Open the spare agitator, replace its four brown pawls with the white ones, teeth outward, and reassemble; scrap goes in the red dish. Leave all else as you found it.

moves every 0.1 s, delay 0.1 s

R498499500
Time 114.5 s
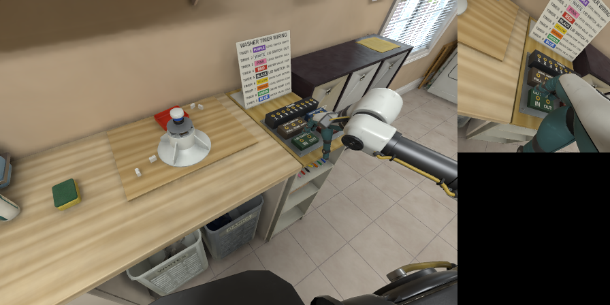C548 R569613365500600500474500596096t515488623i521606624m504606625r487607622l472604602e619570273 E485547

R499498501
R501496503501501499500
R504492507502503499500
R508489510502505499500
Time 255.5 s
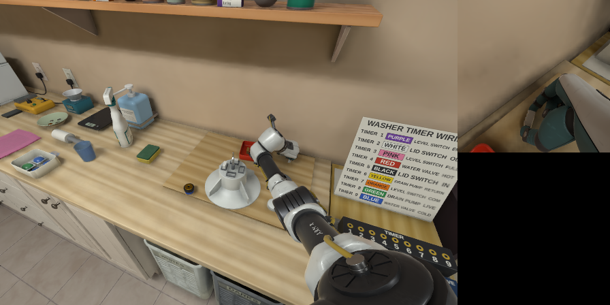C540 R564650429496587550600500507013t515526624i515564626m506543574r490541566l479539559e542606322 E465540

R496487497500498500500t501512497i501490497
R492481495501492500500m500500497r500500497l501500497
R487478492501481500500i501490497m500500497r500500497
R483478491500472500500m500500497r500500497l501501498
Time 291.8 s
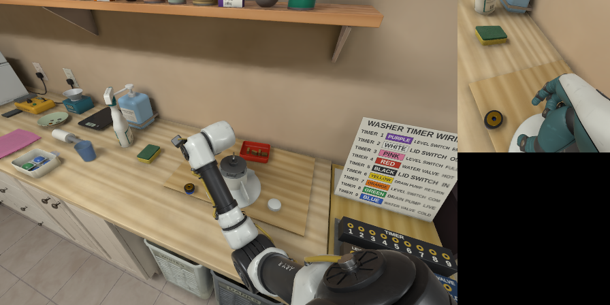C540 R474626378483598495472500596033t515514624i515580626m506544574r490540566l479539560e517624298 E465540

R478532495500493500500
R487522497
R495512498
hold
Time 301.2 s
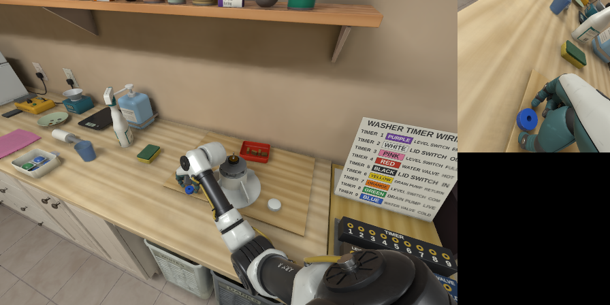C540 R464651376500600500411500547028t515517624i515577625m506544574r490540566l479539560e518624298 E465540

Rt500505500i500495500
R500500498t500504500i500495500
Rt500503500i500495500
Rt500504500i500495500
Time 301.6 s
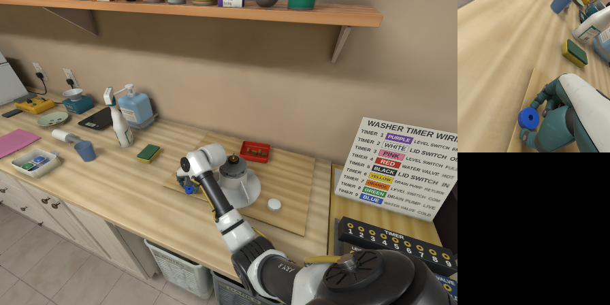C540 R464651376500600500411500547019t515523624i515571626m506544574r490540566l479539560e518624298 E465540

Rt500502499i500497499
R499498499t501509498i501491498m500500498r500500498l500500498
R500493499t501515497i502485496m500500497r500500497
R502484499t501517496i502484495m500500497l501500497
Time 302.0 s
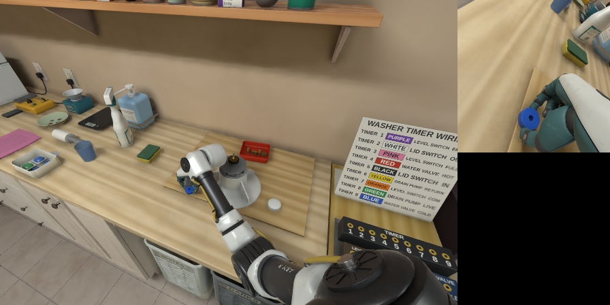C540 R464651376500600500411500547017t515524624i515568625m507544573r490540565l479539559e518624298 E465540

R509471500500497500500t501517496i502483495m500500497r500500497
R518457502500492500500m500500497r500500497l501501497
R527448504500489500500m500500497
R532444504500486500500t501517495m500500497r500500497l500500498
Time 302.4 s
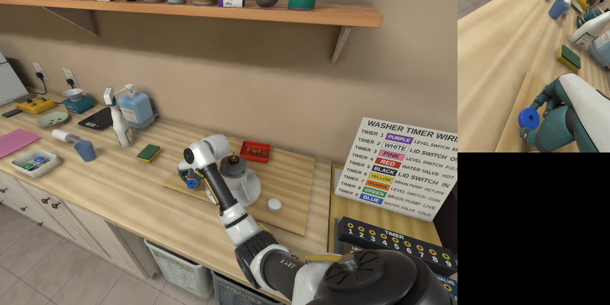C540 R469638377500600500408500540016t515525624i515567625m507544569r491540561l479540555e524621306 E465540

R536445504500485500500m500500497l500500498
R539445505500484500500m500500497r499500497l500500498
R542450505499484500500
R546455506499485500500t501517496m500500497r500501498l500501498
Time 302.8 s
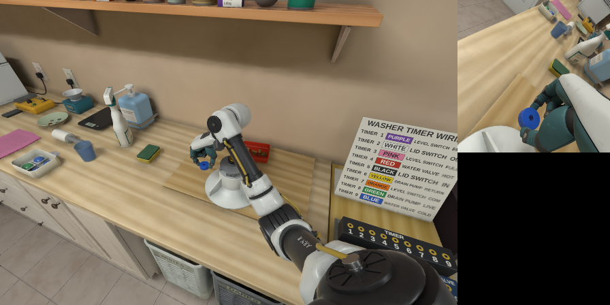C540 R484617380500600501402500520016t515525624i515567625m507544565r490540558l479540553e541609319 E465540

R547464506500487500500
R543475506500489500500
R532488504499493500500m500501499r499501499l500501499
R518500501
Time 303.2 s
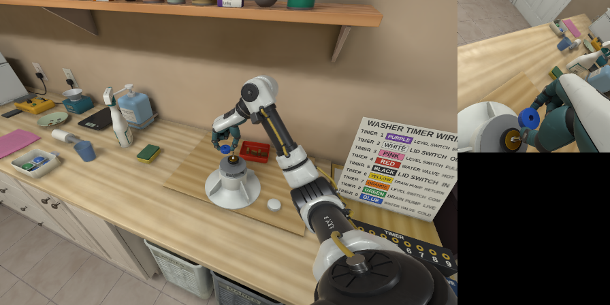C540 R500605382500600501400500504016t515525624i515567625m507544563r491541557l479541551e555599325 E465540

R506506499500499500500
Rr500502500
hold
hold
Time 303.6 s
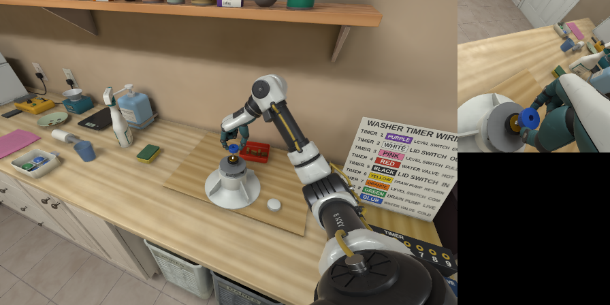C540 R505606383500600500400500501016t515525624i515567625m507545562r490542556l478542551e560597324 E465540

hold
R499504499
R499510499
R499514499499500500500
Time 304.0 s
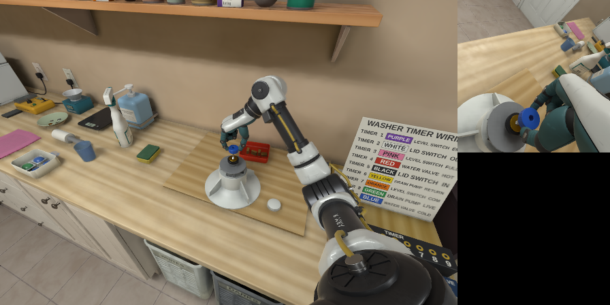C540 R505607383500600500400500501016t515525624i515567625m507545562r490543556l478542551e560597324 E465540

R499513499
R499510498
R500506498
Rt500517495
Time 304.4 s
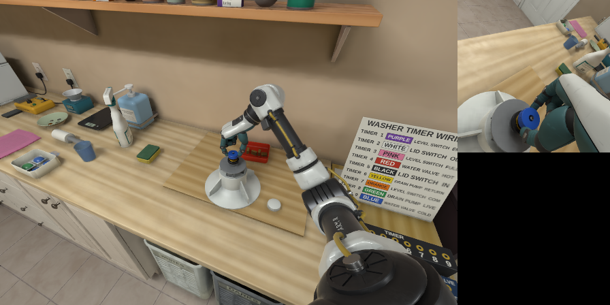C540 R505613383500600499400500501016t515525624i515567625m507545562r490543556l478542551e560599322 E465540

R500500499
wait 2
Rt500513497i502487497
R500497499t500504499i501496499
Rt500499500i500501500
Rt500497500i500503500
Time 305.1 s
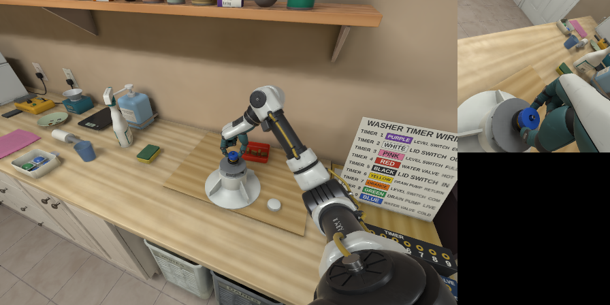C540 R505613383500600499400500501017t515524624i515569625m507545562r490543556l478542551e560600322 E465540

R499498498t500497500i500503500
hold
Rm500499503r500499502l500499502
Rt500499500i500501500m500499506r500499503l500499503
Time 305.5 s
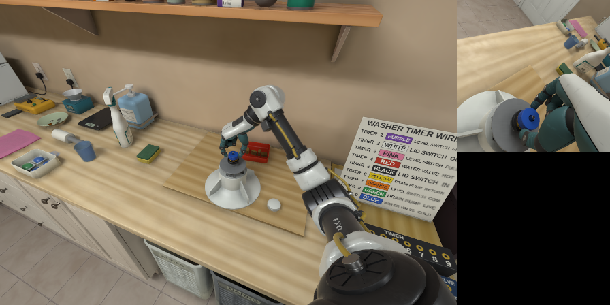C540 R505613383500600500400500501022t515522624i515572625m507545562r490543556l478542551e560600322 E465540

R501498497m500500507r500498506l501498506
R506499491501500501500i500501500m500500506r500499504l500499504
R510499486m499500505r500501504l500500502
R508499496m499499504r500500502l500500502
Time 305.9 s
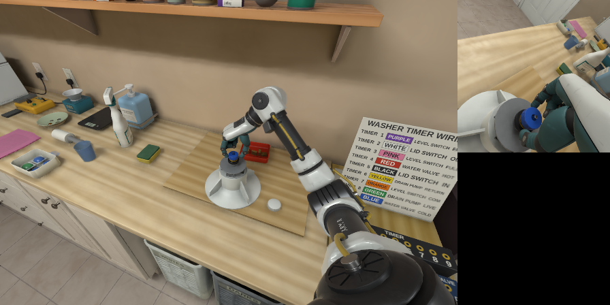C540 R506614381499600500400499501023t515521624i515574625m507544571r490541562l478540556e563599321 E465540

R503499513m500500502r500500502
R505499521i500496500m500500501
R508499520i500493499r500499501l501500501
R494499510i501491499r500499501
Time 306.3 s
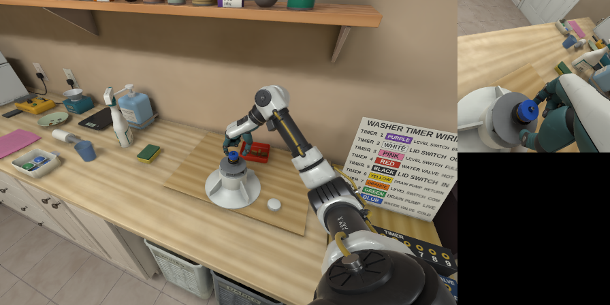C540 R509614387499600500400499501025t515521624i514578626m506544574r490541565l478540558e563597323 E465540

R475498498i501491499
R475497485i500498500l500499501
R487497478i500501500r500500501
R492499476i500502500
